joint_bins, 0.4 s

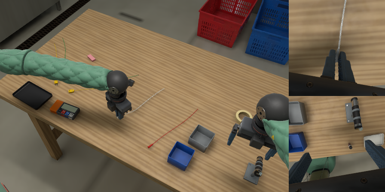R joints 140 69 -121 114 -69 99 -139, 628 -443 225, 0 0 -100, 0 -100 0, 110. L joints 103 37 -97 116 99 -86 54, 665 56 54, 0 0 -100, -39 -92 0, 8. Torso joints 442. Camera 104 -300 989, 58 25 -77, 42 -91 2

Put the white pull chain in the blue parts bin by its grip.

128 128 128 128 128 128 128 255 146 127 141 120 151 110 124 1 128
